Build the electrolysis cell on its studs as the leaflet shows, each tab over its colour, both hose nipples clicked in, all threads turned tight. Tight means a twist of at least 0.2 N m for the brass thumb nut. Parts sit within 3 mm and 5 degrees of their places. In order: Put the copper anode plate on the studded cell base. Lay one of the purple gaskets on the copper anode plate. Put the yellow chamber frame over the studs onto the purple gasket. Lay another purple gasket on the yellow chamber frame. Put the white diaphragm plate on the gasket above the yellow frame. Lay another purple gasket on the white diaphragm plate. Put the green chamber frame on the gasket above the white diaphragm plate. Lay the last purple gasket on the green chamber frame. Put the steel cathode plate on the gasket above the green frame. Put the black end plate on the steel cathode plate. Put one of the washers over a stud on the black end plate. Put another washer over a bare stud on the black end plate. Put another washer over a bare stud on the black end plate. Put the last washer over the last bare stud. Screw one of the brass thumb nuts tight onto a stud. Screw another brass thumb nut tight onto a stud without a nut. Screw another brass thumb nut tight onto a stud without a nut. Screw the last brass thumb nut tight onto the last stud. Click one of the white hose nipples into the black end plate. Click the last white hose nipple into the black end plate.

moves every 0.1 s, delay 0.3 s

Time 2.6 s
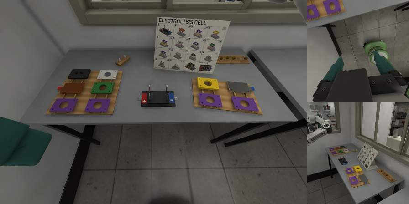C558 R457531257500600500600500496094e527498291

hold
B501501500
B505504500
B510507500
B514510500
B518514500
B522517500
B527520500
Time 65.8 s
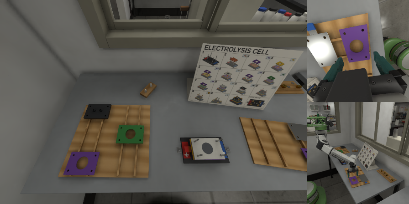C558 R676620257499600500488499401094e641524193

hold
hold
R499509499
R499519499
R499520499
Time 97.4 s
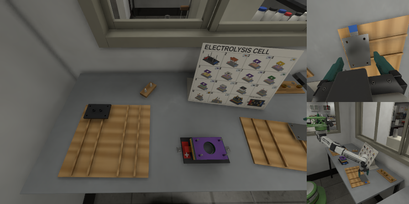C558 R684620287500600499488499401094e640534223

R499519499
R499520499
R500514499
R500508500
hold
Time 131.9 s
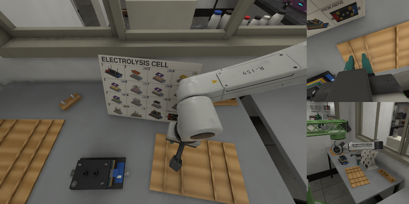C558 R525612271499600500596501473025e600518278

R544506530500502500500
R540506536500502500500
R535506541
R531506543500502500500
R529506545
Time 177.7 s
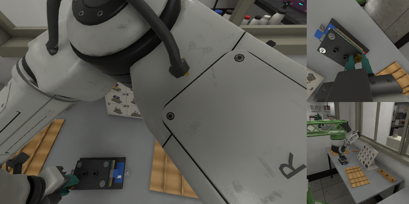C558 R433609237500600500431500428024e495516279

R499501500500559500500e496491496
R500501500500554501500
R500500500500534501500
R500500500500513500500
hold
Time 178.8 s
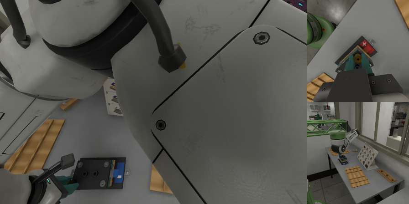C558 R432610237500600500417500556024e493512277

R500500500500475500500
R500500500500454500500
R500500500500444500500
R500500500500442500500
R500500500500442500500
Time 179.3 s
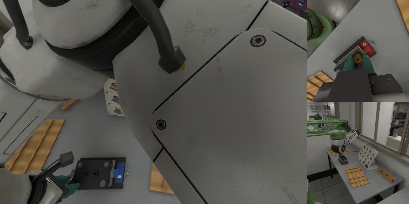C558 R432610237500600500409500542031e493512277

R501500500500442500500
R500499500500441500500
R500500500500441500500
R500500500500442500500
R500499500500442501500
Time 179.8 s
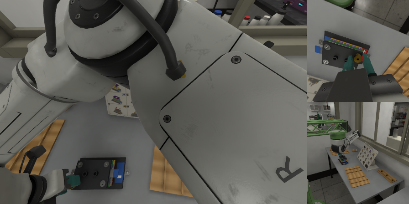C558 R432610237500600500419500441031e495517279

R501500500500442500500
R501500500500442500500
R500500499500442500500
R500500500500442500500
R500500500500441500500
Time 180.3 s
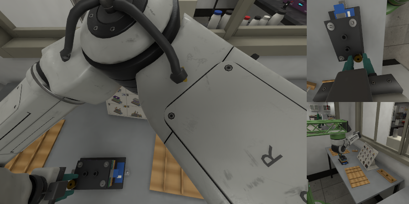C558 R433610237500600500515500401031e496520280

R500499500500441500500
R500499499500442500500
R500500500500442500500
R500500500500442500500
R500500500500442500500
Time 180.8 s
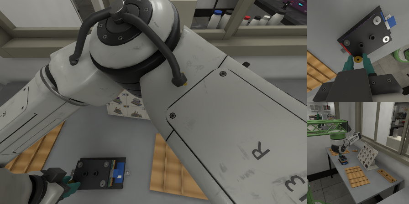C558 R432610237500600500595500468031e496522280

R500500500500442500500
R500500500500441500500
R500499500500441500500
R500499500500446500500
R500500500500466500500
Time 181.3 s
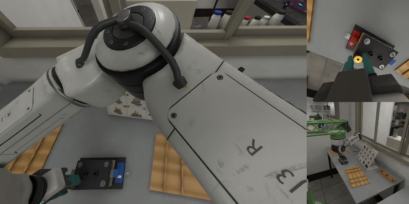C558 R432610237500600500572500569031e497524281

hold
R500500500501498500500
hold
R500500499500500500469
hold
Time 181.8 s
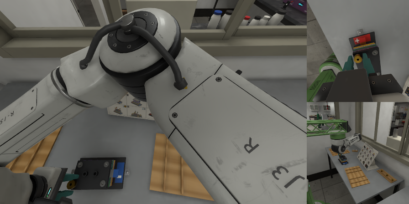C558 R432610237500600500507500600031e497525281

hold
R501499500
hold
hold
R500499500500504500500
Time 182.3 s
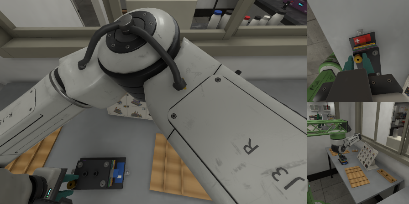C558 R432610237500600500506500600025e497525281

R500499500500523500500
R500499500500544500500e499494499
R501499500500553500500
R501499500500555500500
R501499500500555500500
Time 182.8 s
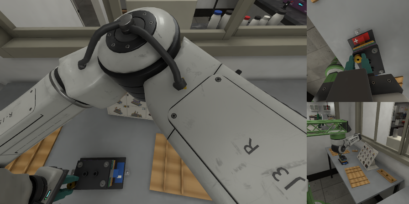C558 R432610237500600500529500596023e497525281

R500499499500555500500
R500499499500556500500
R500499499500556500500
R500499499500555500500
R500499499500555500500
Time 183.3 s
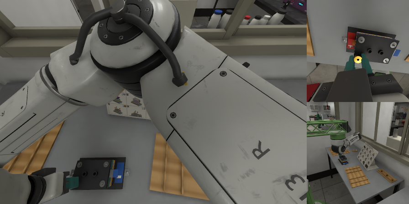C558 R432609237500600500597500524023e496522280

R500499499500555500500
R500499499500555500500
R500499500500555500500
R500499500500555500500
R500499500500556500500
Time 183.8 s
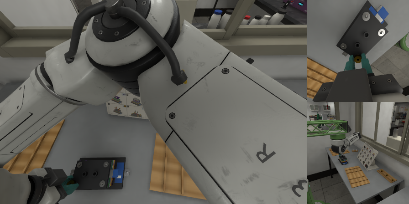C558 R433609237500600500570500429023e496521280

R499499500500556500500e498492498
R499499500500555500500
R499499500500555500500
R500499500501555500500
R500499500501555500500
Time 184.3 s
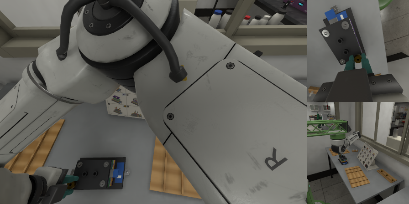C558 R433610237500600500475500403023e495519279

R500499500501556500500
R500499500500556500500
R500499500500555500500
R500499501500555500500
R500499501500555500500
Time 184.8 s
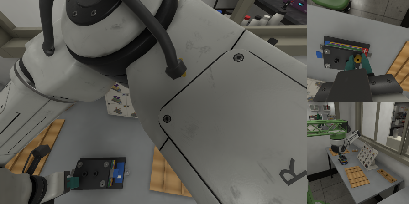C558 R432610237500600500404500472023e495516278

R500499500501552500500
R500499500501533500500
hold
hold
R500499500500500500500
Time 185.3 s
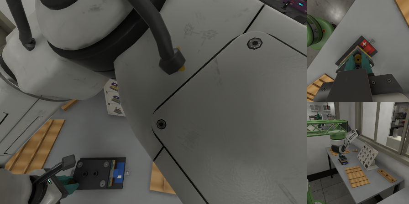C558 R432610237500600500423500564023e493512277

R500499500500500500510
R500499500500500500508
hold
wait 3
R501500500500496500500
R501500500500476500500
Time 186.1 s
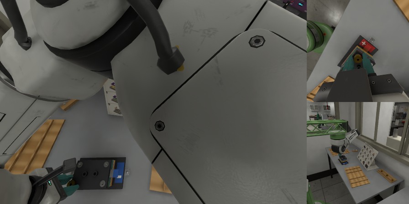C558 R432610237500600500425500567033e493512277

R500500500500454500500
R500500500500444500500
R500500500500442500500
R500500500500441500500
R500500500500441500500
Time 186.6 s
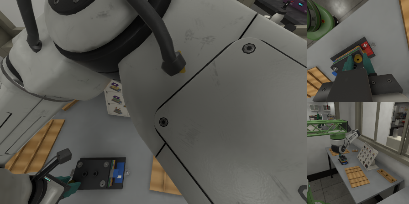C558 R432610237500600500404500527031e494513278

R500499500500442500500
R501499500500442500500
R500500500500442500500
R500500500500442500500
R500500500500442500500
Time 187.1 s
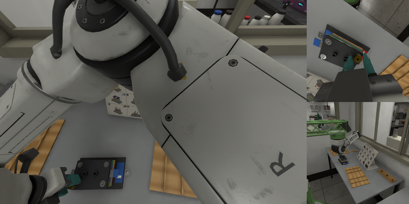C558 R432610237500600500432500427031e495517279

R500500500500442500500e501502501
R500499499500441500500
R500499499500441500500
R500500500500442500500
R500500500500442500500
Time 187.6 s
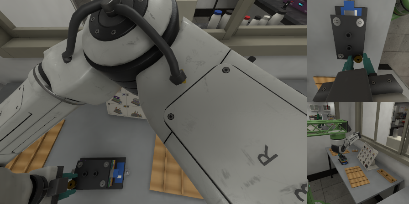C558 R432610237500600500533500406031e496520280

R500500500500442500500
R500500500500442500500
R500499500500442500500
R500499500500441500500
R501500500500441500500
